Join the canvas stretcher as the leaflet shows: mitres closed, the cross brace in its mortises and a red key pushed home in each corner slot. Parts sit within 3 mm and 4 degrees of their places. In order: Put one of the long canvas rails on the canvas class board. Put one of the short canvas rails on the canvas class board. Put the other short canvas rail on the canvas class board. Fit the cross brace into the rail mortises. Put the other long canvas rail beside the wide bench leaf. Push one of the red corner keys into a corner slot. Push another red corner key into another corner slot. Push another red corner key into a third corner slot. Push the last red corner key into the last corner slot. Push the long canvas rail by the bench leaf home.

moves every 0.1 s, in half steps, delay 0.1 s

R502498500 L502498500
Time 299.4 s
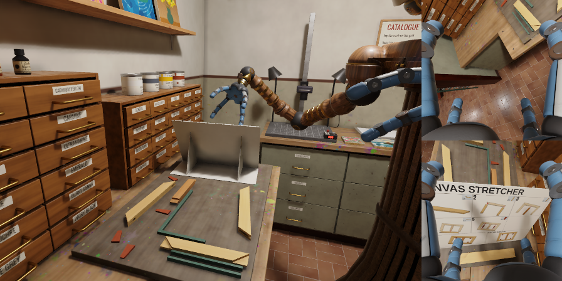C517 R521559565460560431436536568195t500390679i609500679m500609679r391500679e631581619 L574532346423563510519507598195t500610679i610500679m500390679r390500679e662579305

R502496500 L502496500
R502488500e498490500 L502488501e498490500
R502476500e500478500 L502478501e499480502
R504466501e500466500 L504468499e499470502
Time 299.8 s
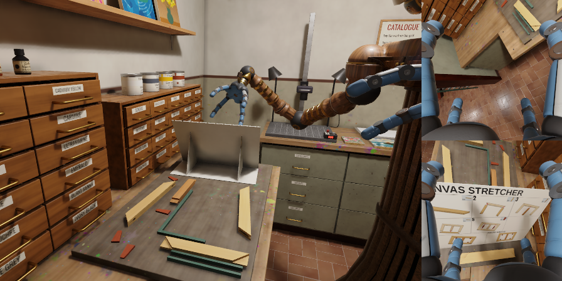C517 R521557565460560431436536568195t500390679i609500679m500609679r391500679e631580619 L574530346423563510519507598195t500610679i610500679m500390679r390500679e662578305

R504458501e498460500 L504460499e498460499
R502450500e494454501 L504450499e497450495
R502448500e494452501 L502448500e494446493
R502454500e496456501 L502454500e495454497
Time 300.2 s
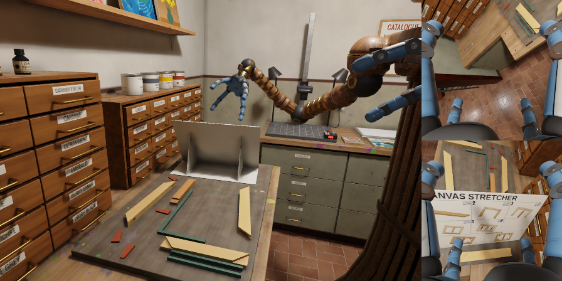C517 R521548565460560431436536568195t500390679i609500679m500609679r391500679e631572620 L574520346423564510519507598195t500610679i610500679m500390679r390500679e662569305

R502458500e498460499 L502458501e498460500
R502458500e500460498 L502458501e499460502
R502454500e498456500 L504454499e498456500
R502458500e498458500 L504456499e498458500
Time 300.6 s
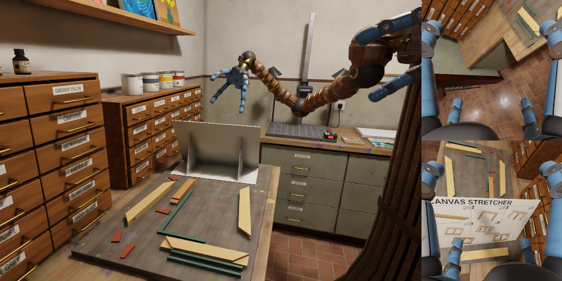C517 R521538565460560431436536568195t500390679i609500679m500609679r391500679e631562620 L574511346423564510519507598195t500610679i610500679m500390679r390500679e662559304

R504458501e498458500 L502458500e498460500
R504456501e498458500 L502458501e498460500
R502456500e498458500 L502456501e498458499
R502460500e498460499 L504460499e498462500
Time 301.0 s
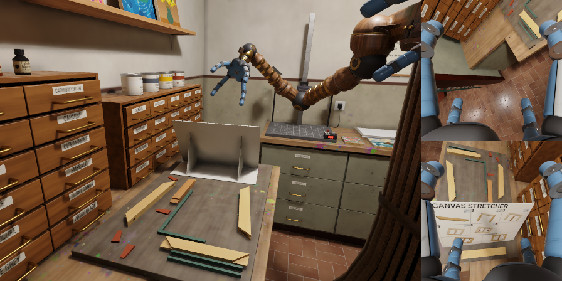C517 R521529565460560431436536568195t500390679i609500679m500609679r391500679e631553620 L574502346423564510519507598195t500610679i610500679m500390679r390500679e662550304

R502460500e498460499 L504462499e499464502
R502456500e498458500 L502458500e498460500
R502456500e498458500 L502456500e498456499
R504460501e500462498 L504460499e498462500
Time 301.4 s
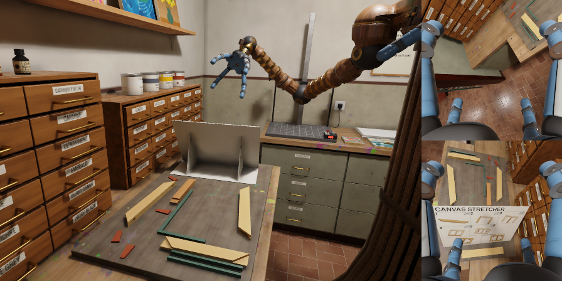C517 R521520565460560431436536568195t500390679i609500679m500609679r391500679e631544620 L574493346423563510519507598195t500610679i610500679m500390679r390500679e662541304

R504458501e500460498 L504458501e496460501
R502456500e498456500 L502456501e496458501
R502460500e500458498 L502460500e499462502
R502470500e503466495 L504470499e500474508
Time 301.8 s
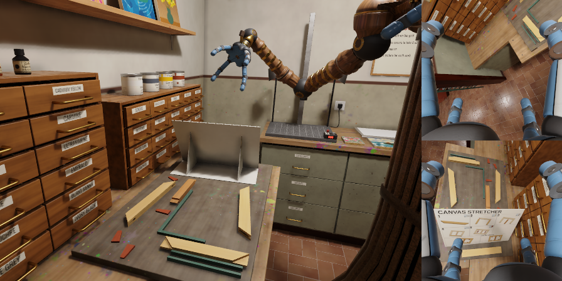C517 R521511565460560431436536568195t500390679i609500679m500609679r391500679e631535620 L574484346423564510519507598195t500610679i610500679m500390679r390500679e662532304

R504482499e501478498 L504482501e500484506
R504492499
L502498500
hold
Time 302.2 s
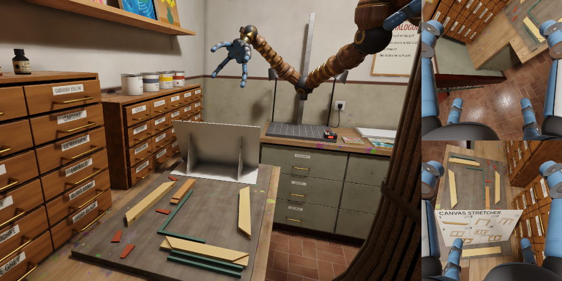C517 R521508565460560431436536568195t500390679i609500679m500609679r391500679e632530619 L574481346423564510519507598195t500610679i610500679m500390679r390500679e662528306

hold
hold
B501501499
B506505493
L502498500 B516514483
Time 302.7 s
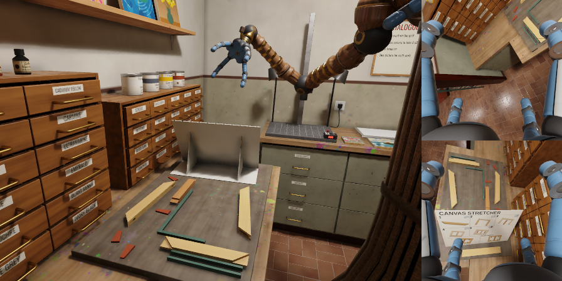C517 R521508565460560431436536568195t500390679i609500679m500609679r391500679e631530619 L574481346423563510519507598195t500610679i610500679m500390679r390500679e662528305

B527523471
B537530462
B543535457
B545536455
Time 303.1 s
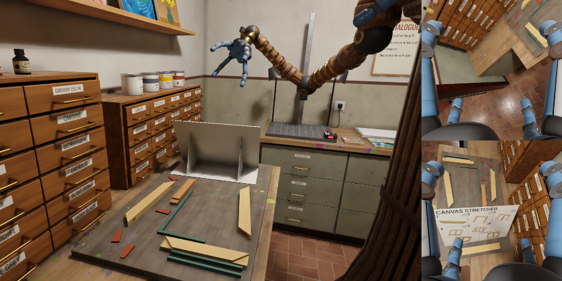C517 R520508569454560434442536573195t500390679i609500679m500609679r391500679e633530614 L555480347424563516527508596195t500610679i610500679m500390679r390500679e638528299

B543534456
B537530460
B528524469
B518515480
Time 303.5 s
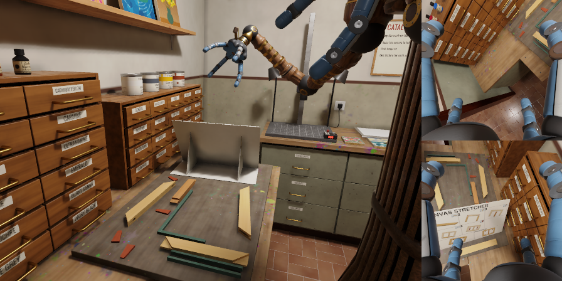C517 R513508574446560441452536580195t500390679i609500679m500609679r391500679e634530605 L518481349428564526539507592195t500610679i610500679m500390679r390500679e597528291

hold
hold
hold
hold
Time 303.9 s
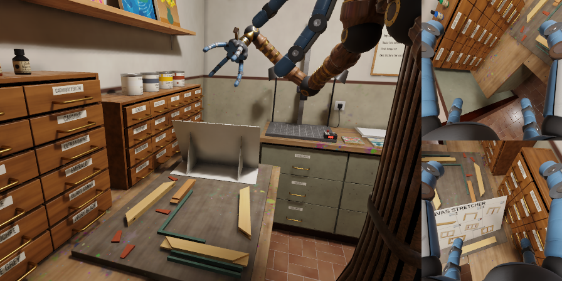C517 R514508576444560443455536582195t500390679i609500679m500609679r391500679e635530602 L511481351428564529542507590195t500610679i610500679m500390679r390500679e587528290

hold
hold
hold
hold
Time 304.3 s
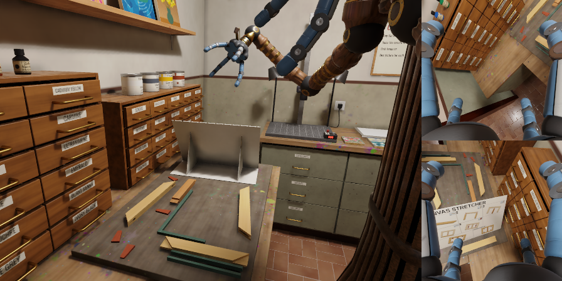C517 R514508577444560443455536582195t500390679i609500679m500609679r391500679e634530602 L511480352428564529542507590195t500610679i610500679m500390679r390500679e587528291

hold
hold
R500508500506496499500t500503500i497500500m500497500r503500500 L503508505499506498500t500497500i496500500m500504500r504500500
R495522498514492497500t500509500i491500500m500491500r509500500 L498522513498514496500t500491500i491500500m500509500r509500500
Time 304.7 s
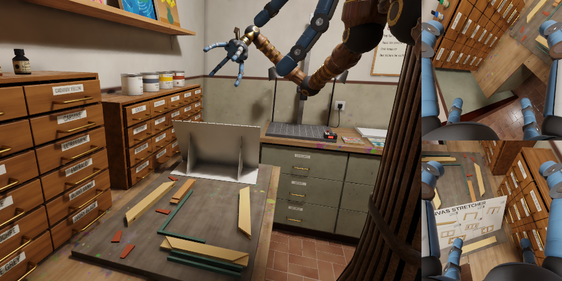C517 R514508576444560443455536582195t500390679i609500679m500609679r391500679e634530602 L511480351428563529542507590195t500610679i610500679m500390679r390500679e587528291

R491540496528486497500t500512500i488500500m500488500r512500500 L493542524498526492500t500488500i488500500m500512500r512500500
R489556497540480494500t500510500i489500500m500489500r511500500 L491558534496538488500t500490500i489500500m500511500r511500500
R487572493551478493500t500507500i489500500m500489500r511500500e481468515 L490574541493548488500t500493500i489500500m500511500r511500500
R489580492558478494500t500505500i489500500m500489500r511500500e484470513 L493582549491554487500t500495500i489500500m500511500r511500500
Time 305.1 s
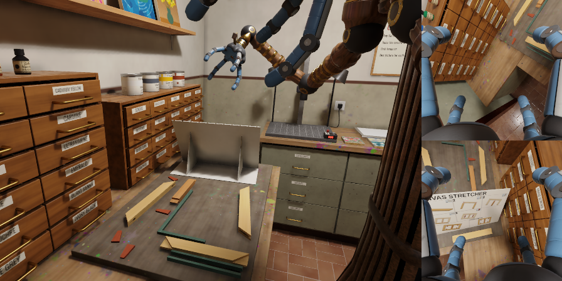C517 R512517577451572450447521582174t500403679i597500679m500597679r403500679e631527604 L510489357438568540559506580175t500597679i597500679m500403679r403500679e583535296

R495580491559480496500t500505500i489500500m500489500r511500500e490478510 L492584552489556488500t500495500i489500500m500511500r511500500e480534531
R502576492560484497500t500506500i489500500m500489500r511500500 L491586555489558488500t500494500i489500500m500511500r511500500e489514513
R519568490559486500500t500508500i489500500m500489500r511500500 L491586555487558489500t500492500i489500500m500511500r511500500e494492494
R534558486556486504500t500508500i489500500m500489500r511500500 L491584555486556491500t500491500i488500500m500512500r511500500e492472481
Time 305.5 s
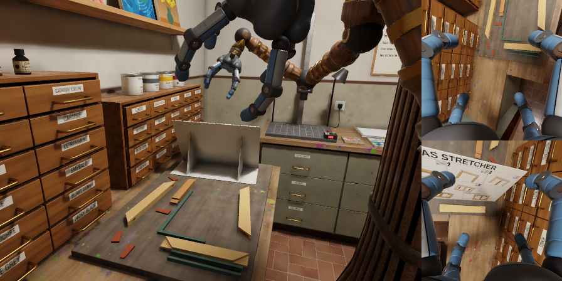C517 R510536576460589479435488575154t500410679i584500679m500584679r416500679e629522606 L508509369466576556588504548154t500590679i584500679m500416679r416500679e579544303

R547552486557488508500t500509500i489500500m500489500r511500500 L492584557485556492500t500491500i488500500m500512500r512500500e480462479
R556548486553488510500t500509500i489500500m500489500r511500500 L491584559484556495500t500491500i488500500m500512500r512500500e468446474
R554544487547492511500t500509500i488500500m500488500r512500500 L489584560483556498500t500491500i488500500m500512500r512500500e457426466
R549538490540496510500t500509500i488500500m500488500r512500500 L491586559482556501500t500491500i488500500m500512500r512500500e440428478
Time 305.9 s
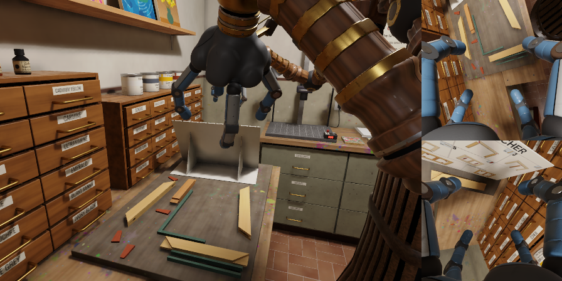C517 R519548574455588514430455556129t500421679i570500679m500570679r430500679e639524605 L507528382496583555600501505129t500579679i569500679m500431679r430500679e575536298

R535528493527498508500t500509500i488500500m500488500r512500500 L492586561483556502500t500491500i488500500m500512500r512500500e426432492
R521516498516498505500t500511500i487500500m500487500r513500500 L493584567484554504500t500489500i488500500m500512500r512500500e415454514
R511508499t500512500i487500500m500487500r513500500 L498580576484552509500t500488500i488500500m500512500r513500500e411484537
R504502500501500502500t500512500i487500500m500487500r513500500 L505576586487550514500t500488500i487500500m500513500r513500500e413504554
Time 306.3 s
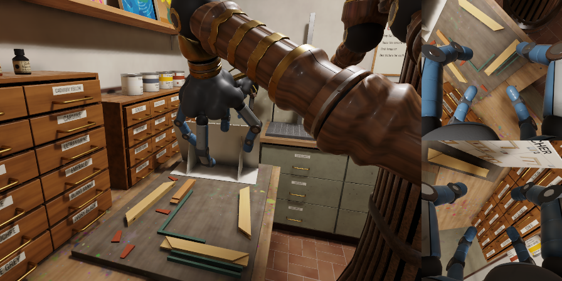C517 R526554573448580531432439542103t500433679i556500679m500556679r444500679e648527604 L505548396517589541593499462102t500567679i555500679m500445679r445500679e560523297

Rt500513500i487500500m500487500r513500500 L513572593488548516500t500487500i487500500m500513500r513500500e418510558
Rt500513499i487500499m500487499r513500499 L519570599492546518500t500487500i487500500m500513500r513500500e421514565
Rt500513499i494500499m500494499r506500499 L520568601493544520500t500487500i494500500m500506500r506500500
Rt500513500i495500500m500495500r505500500 L519568599495544521500t500487500i495500500m500505500r505500500
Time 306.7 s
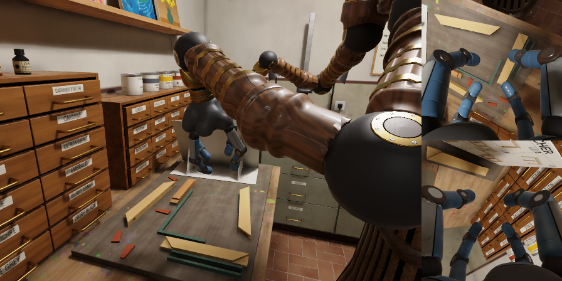C517 R527555574448579532433439541070t500450679i540500679m500540679r460500679e649527603 L507565415521594526572503430070t500550679i540500679m500460679r460500679e542525309

Rt500511500 L517570600497544520500t500497499i494500498m500506498r506500498
Rt500505498i488500496m500488496r512500496 L517570600499544519500t500489495i480500492m500520492r520500492
Rt500501500i499500500m500499500r501500500 L519570599501544520500t500495500i499500500m500501500r501500500e447514583
Rt500504499i494500498m500494498r506500498 L519570599502544521500t500491497i491500496m500509496r509500496e452512580
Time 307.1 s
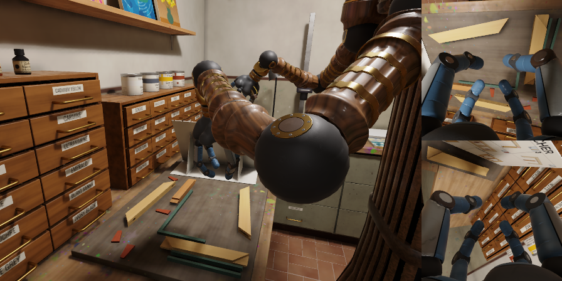C517 R527555574448579532433439541050t500464678i533500678m500533678r467500678e649527603 L511581437516598516543508410049t500539678i530500677m500470677r470500677e528529327

Rt500513495i485500493m500485493r515500493 L521570598504544520500t500504503i510500504m500490504r490500504e460516583
Rt500501501i503500501m500503501r497500501 L519568594506542520500t500500501i503500501m500497501r497500501e468520581
Ri508500503m500508503r492500503 L517562586509538518500t500502502i509500503m500492503r492500503e476516570
L512552573509532516500e484516559
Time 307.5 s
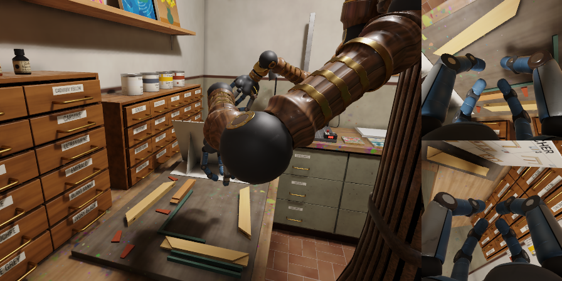C517 R527555574448579532433439542032t500471676i523500674m500523674r477500674e649527603 L514597459507599513509513401046t500535678i530500677m500470677r470500677e518532345

L509536550507522510500e490512541
L505520531506514506500e497508524
L502508512e500504509
L501500502r499500500
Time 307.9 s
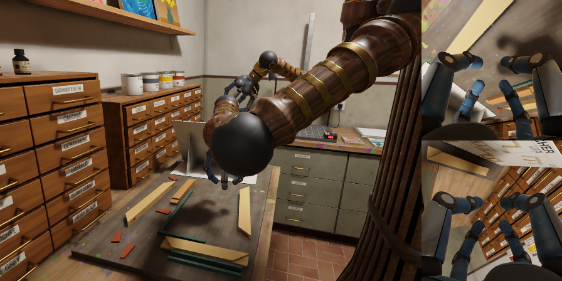C517 R527555574448579532433439542049t500465679i534500679m500534679r466500679e649527603 L516606471503599516489516402049t500535679i535500678m500466679r466500679e515535355

hold
hold
hold
hold
R503496496 L503498496
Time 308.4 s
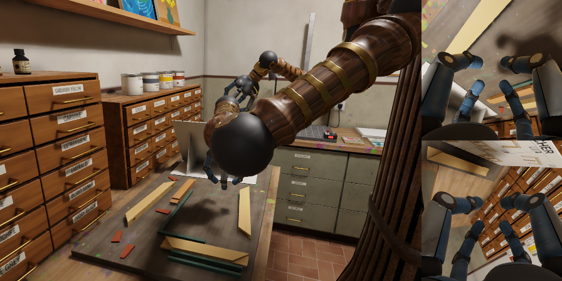C517 R527555574448579532433439542049t500465679i534500679m500534679r466500679e649527603 L516607472502599517488517402049t500535679i535500679m500466679r465500679e516535356

R503496494
L502498495
hold
L501498497
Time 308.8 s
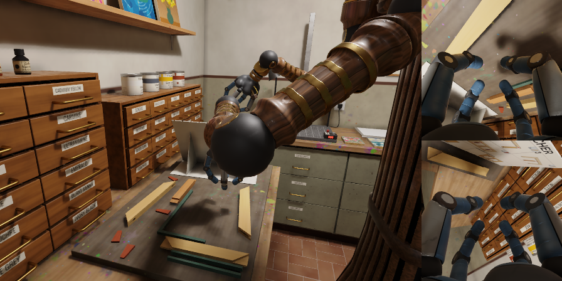C517 R527554573448579532433439542049t500465679i534500679m500534679r466500679e649527603 L516606471502599517488517402049t500535679i535500679m500466679r465500679e516535355

hold
Lt500489501m500508500
Lt500485498m500516492
Lt500475488m500516492
Lt500471481m500516492
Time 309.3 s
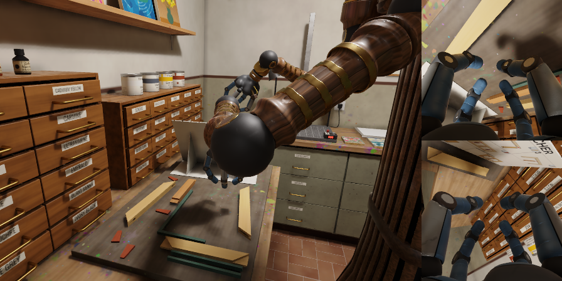C517 R527554573448579532433439542049t500465679i534500679m500534679r466500679e649527603 L516606471502599517488517402026t500523678i535500679m500477675r465500679e516535355

Lt500475482m500515491
Lt500480485m500514491
Lt500482486m500514491
Lt500483485m500513491
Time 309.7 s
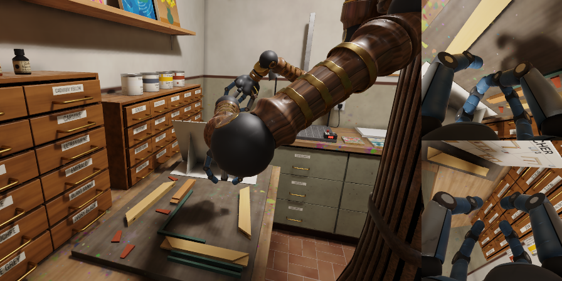C517 R527554573448579532433439542049t500465679i534500679m500534679r466500679e649527603 L516606471502599517488517402000t500497662i535500679m500485670r465500679e516535355

Lt500481478m500514491
Lt500479476m500514491
Lt500479479m500514492
Lt500480479m500514492
